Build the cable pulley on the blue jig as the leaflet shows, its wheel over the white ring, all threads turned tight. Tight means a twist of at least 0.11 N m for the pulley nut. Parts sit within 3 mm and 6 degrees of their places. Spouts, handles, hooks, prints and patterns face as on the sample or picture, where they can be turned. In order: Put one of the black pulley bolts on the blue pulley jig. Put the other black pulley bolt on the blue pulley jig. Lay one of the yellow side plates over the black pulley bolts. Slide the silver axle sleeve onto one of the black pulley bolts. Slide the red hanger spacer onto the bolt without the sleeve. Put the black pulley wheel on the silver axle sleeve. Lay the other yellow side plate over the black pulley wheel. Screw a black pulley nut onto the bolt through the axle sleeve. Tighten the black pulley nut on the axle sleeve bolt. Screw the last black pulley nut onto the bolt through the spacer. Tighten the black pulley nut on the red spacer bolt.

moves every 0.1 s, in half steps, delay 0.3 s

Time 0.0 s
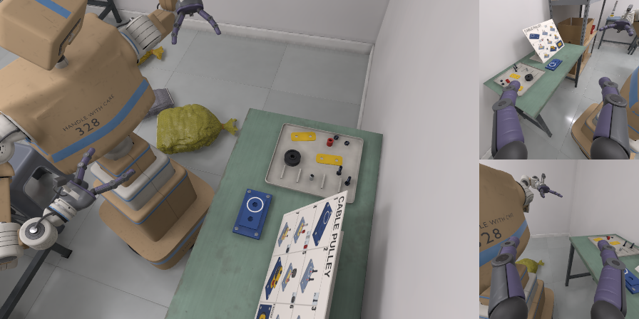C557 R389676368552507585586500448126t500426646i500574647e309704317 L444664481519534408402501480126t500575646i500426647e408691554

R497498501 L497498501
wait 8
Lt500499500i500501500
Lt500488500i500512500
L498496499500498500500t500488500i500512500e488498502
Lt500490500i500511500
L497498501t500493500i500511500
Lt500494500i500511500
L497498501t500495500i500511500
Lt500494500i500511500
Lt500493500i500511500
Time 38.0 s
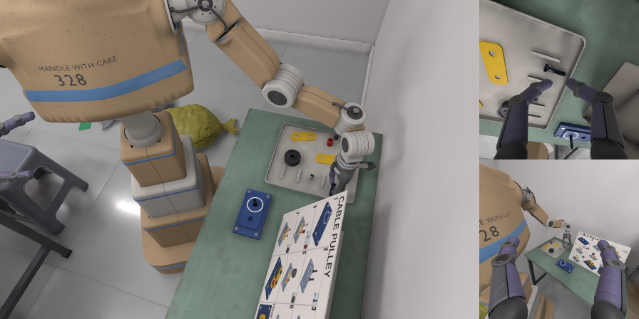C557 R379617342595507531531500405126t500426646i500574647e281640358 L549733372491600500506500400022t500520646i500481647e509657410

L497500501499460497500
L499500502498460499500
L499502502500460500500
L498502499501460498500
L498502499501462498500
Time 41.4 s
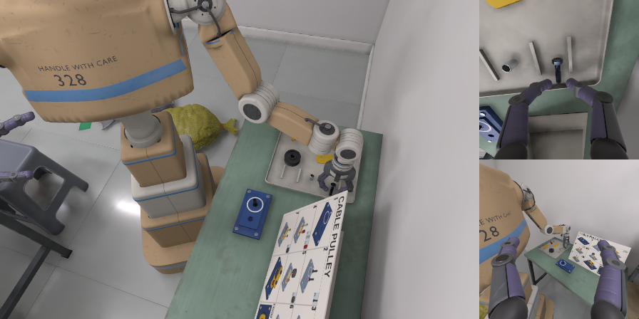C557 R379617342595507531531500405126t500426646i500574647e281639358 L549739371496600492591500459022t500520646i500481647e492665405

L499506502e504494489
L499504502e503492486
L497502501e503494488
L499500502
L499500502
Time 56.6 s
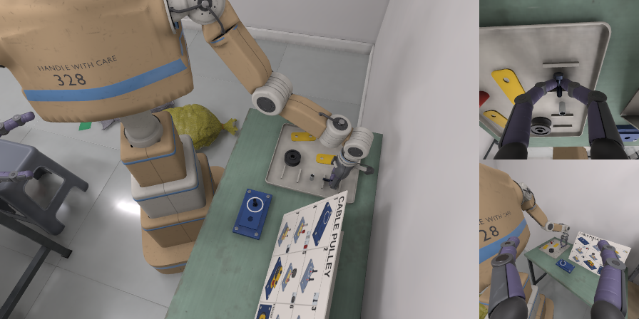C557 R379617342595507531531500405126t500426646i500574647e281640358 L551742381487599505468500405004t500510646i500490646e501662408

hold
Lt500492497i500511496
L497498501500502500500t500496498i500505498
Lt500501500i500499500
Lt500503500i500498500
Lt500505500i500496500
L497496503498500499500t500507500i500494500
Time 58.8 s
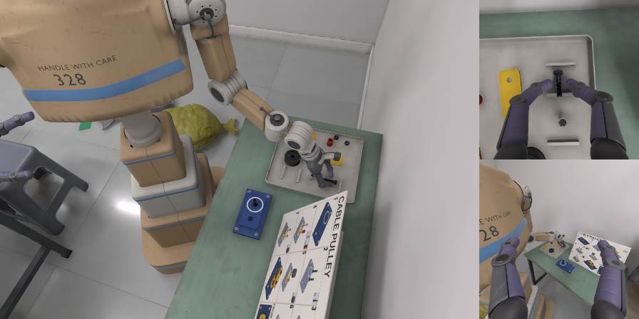C557 R379617342595507531531500405126t500426646i500574647e281639358 L548741382554582482468500405020t500519646i500482647e466676435

L494502504491502475500
L497500503493502484500
hold
hold
hold
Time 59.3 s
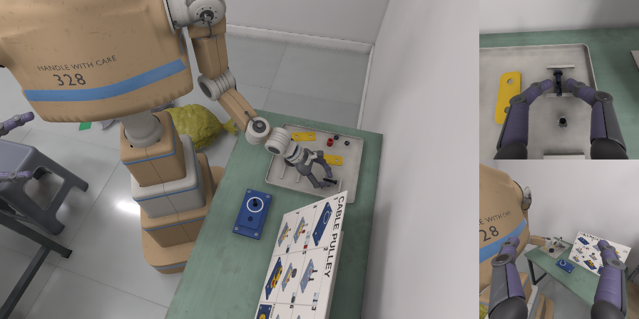C557 R379617342595507531531500405126t500426646i500574647e281639358 L547741382572565475468500405020t500519646i500482647e460676438

hold
L502498501
L504500501
hold
hold
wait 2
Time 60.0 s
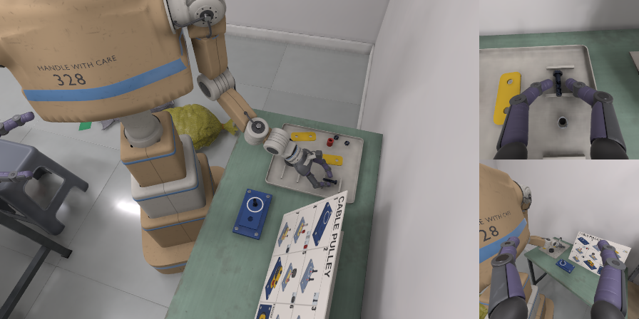C557 R379617342595507531531500405126t500426646i500574647e281639358 L547741382573564475468500405020t500519646i500482647e460676438

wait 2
L502500501500498500500
L502504501500496500500
L499504502500494500500
L499502502t500496500i500505500
L501500503500498500500
L501500503500498500500t500496500i500506500
Lt500496500i500506500
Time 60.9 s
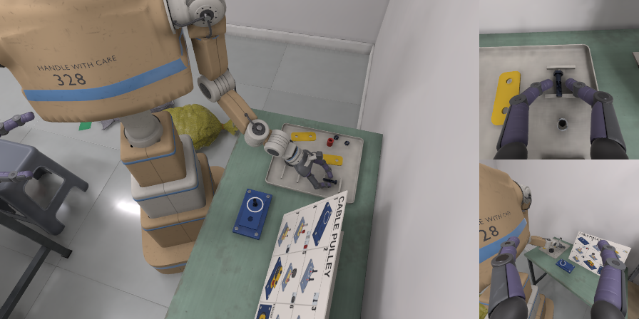C557 R379617342595507531531500405126t500426646i500574647e281639358 L548742382573564477470500405020t500518646i500482647e460676436

Lt500496500i500506500
Lt500496500i500506499
Lt500498499i500505498
Lt500495497i500509495
Lt500492496i500514493
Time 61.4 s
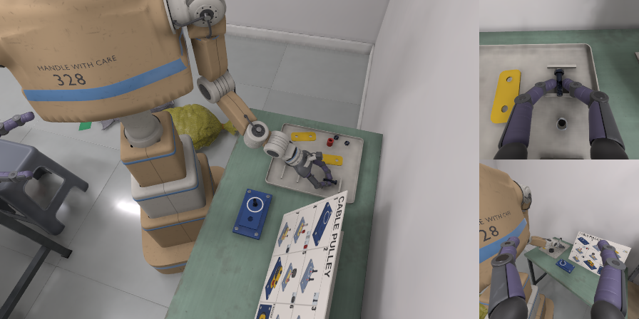C557 R379617342595507531531500405126t500426646i500574647e281639358 L548743382573564478471500404007t500513646i500489648e460676435

Li500512494
Li500512495
Lt500492497
hold
hold
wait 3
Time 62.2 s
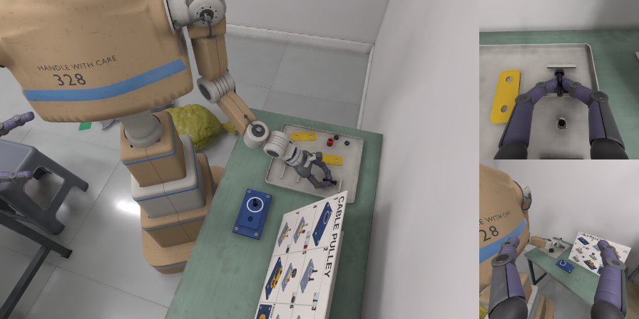C557 R379617342595507531531500405126t500426646i500574647e281639358 L548743382573564478471500404005t500512646i500490646e460676435

L502486501t500488494i500518491
L501474503502500501500t500486493i500521489e503500510
L499470502506506500500
L499468502511512500500
L500468500518520499500
L497470501524526499500
L496472500526528500500
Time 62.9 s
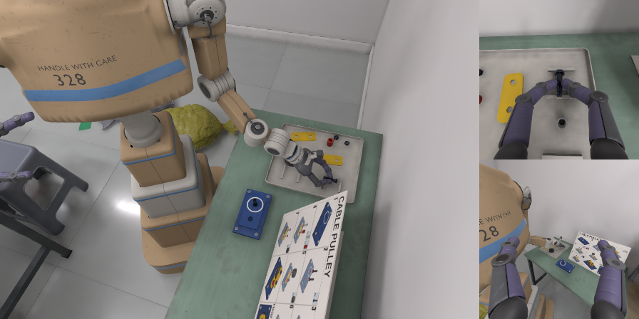C557 R379617342595507531531500405126t500426646i500574647e281640358 L548738382573565478469503405004t500511645i500491646e460676439

L494470500526530500500
L490472498524532499500
L487474499525532497500
L484476498525532497500
L482480497522532498500
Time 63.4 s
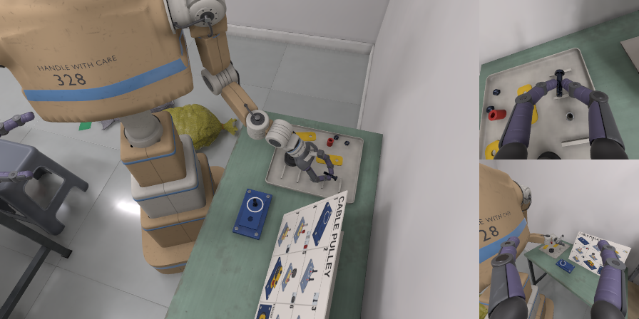C557 R379617342595507531531500405126t500426646i500574647e281640358 L546731382567570476448522418004t500511645i500491646e464675445

L482482497522532498500
L480484496522532498500e525490523
L478486495521532496500e528490522
L478488495520532497500
L476490495520534497500
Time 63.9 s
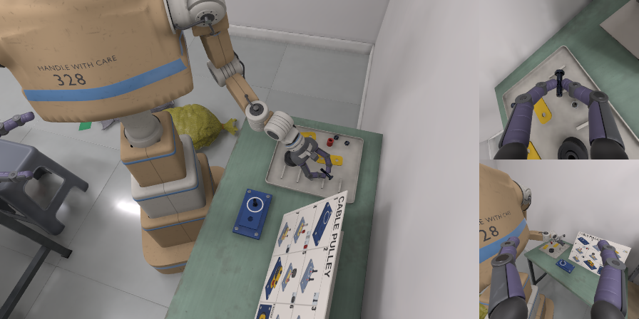C557 R379617342595507531531500405126t500426646i500574647e281639358 L541726380561574473428539443004t500511645i500491646e469673452

L476490495520534497500
L476494495519534497500
L478494495519534497500
L478494495519534495500
L476494495519536495500
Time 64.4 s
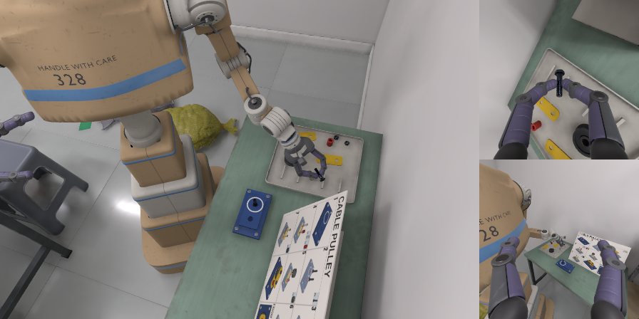C557 R379617342595507531531500405126t500426646i500574647e281640358 L535724379555578470417549475004t500511645i500491646e474670457

L478494495517534496500
L476494495517534496500
L476494495515536495500
L475496497515536495500
L478496495515536495500e517492507
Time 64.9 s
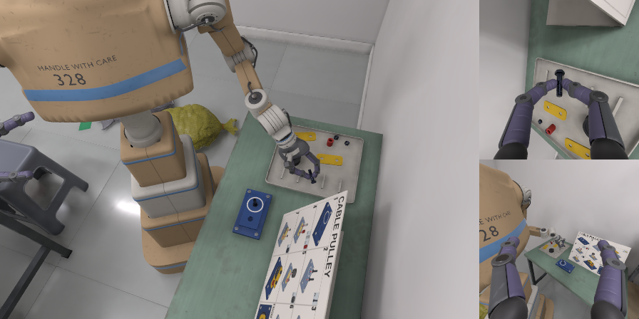C557 R379617342595507531531500405126t500426646i500574647e281640358 L529723377548581467417554510004t500511645i500491646e480668460

L478494495515536495500e518492503
L478496495513536494500
L476496495513536494500
L476496495513538494500
L479494494511538494500
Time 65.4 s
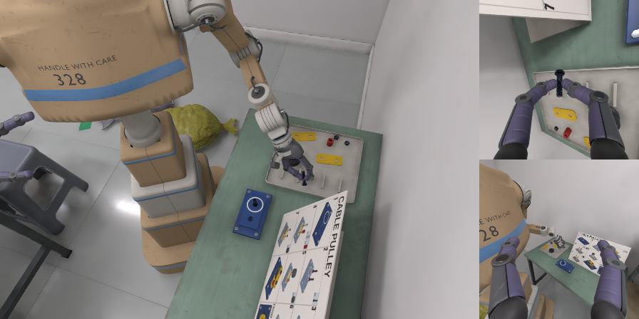C557 R379617342595507531531500405126t500426646i500574647e281639358 L523722375541584464428554544004t500511645i500491646e484665462

L477496493511538494500
L476496495511536494500
L476496495509538493500
L477496493509538493500
L477498493509538493500
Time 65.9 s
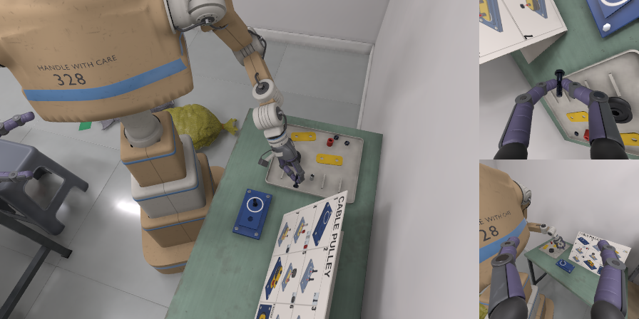C557 R379617342595507531531500405126t500426646i500574647e281639358 L517722373534586461451551570004t500511645i500491646e487664462

L479498494507538492500
L479498494507538492500
L479496494507538492500
L478496491506538491500
L478498491506538491500
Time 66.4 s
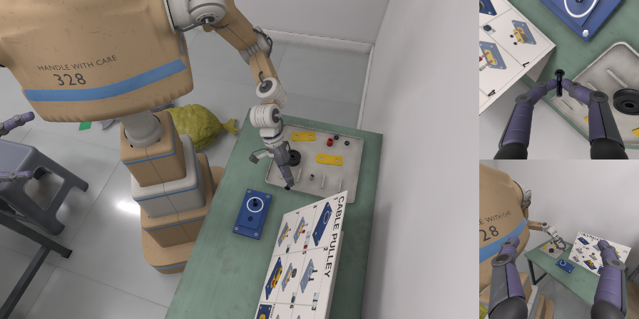C557 R379617342595507531531500405126t500426646i500574647e281639358 L511721371526587458482547586004t500511645i500491646e493662461

L478498491506538491500
L477498493506538491500
L480496492504538491500
L478498491502538490500
L478498491502538490500
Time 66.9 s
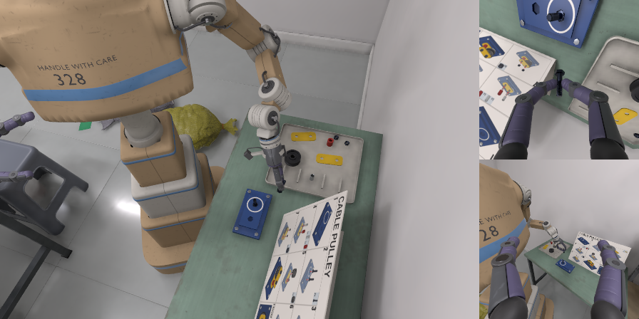C557 R379617342595507531531500405126t500426646i500574647e281639358 L506721368518588455516542589004t500511645i500491646e499660458

L478498491502538490500
L478498489502538490500
L478498489500538489500
L478498489500538489500
L479498487497538490500
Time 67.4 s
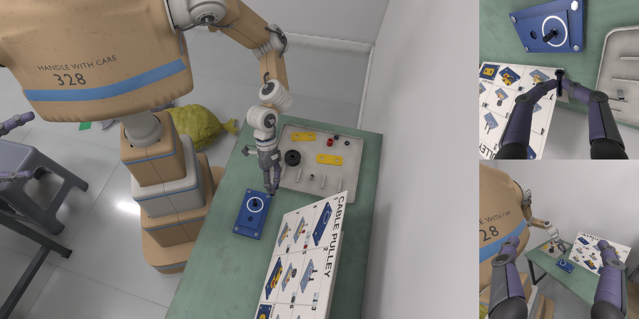C557 R379617342595507531531500405126t500426646i500574647e281639358 L500721365511587453546537581004t500511645i500491646e503658456

L479498487497538490500
L479500487498538488500
L479500487498538488500
L479500487496536488500
L479498487496536490500
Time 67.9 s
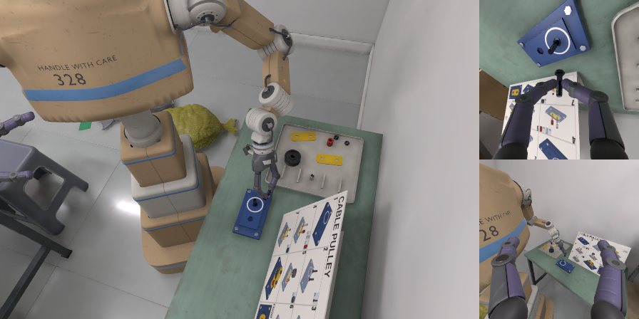C557 R379617342595507531531500405126t500426646i500574647e281639358 L494721361502586450576531557004t500511645i500491646e507657452

L480498485494538487500
L480502485494538487500
L480502485494536489500
L477504487494536489500
L479506487493536486500
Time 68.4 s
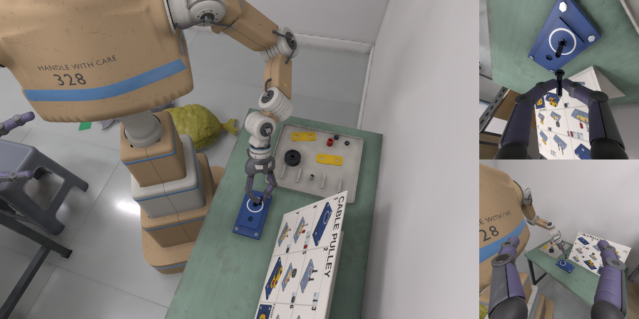C557 R379617342595507531531500405126t500426646i500574647e281639358 L489722357495585448594522527004t500511645i500491646e509656448

L480508485491536485500
L482510486490538487500
L483514489490536487500
L486518492490534487500
L491522496492528488500
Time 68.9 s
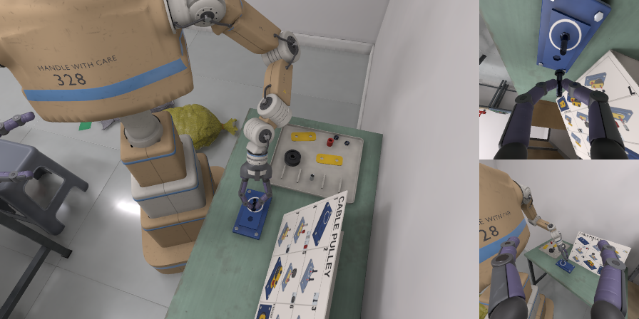C557 R379617342595507531531500405126t500426646i500574647e281639358 L483724352487583445599511494004t500511645i500491646e510657445

L496524500495522491500
L497514501
L500502500498502499500
L499498502498500499500
hold
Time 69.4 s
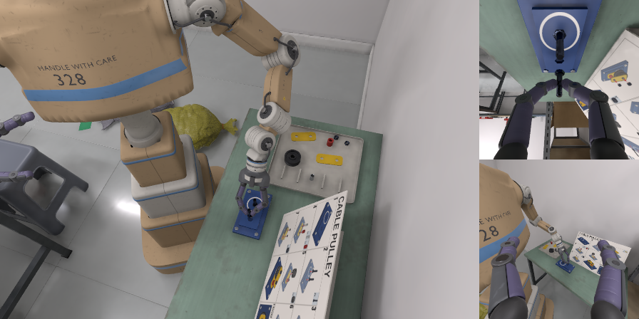C557 R379617342595507531531500405126t500426646i500574647e281639358 L481730351481581444595501468004t500511645i500491646e510658442

hold
hold
hold
L499496502
L497496501
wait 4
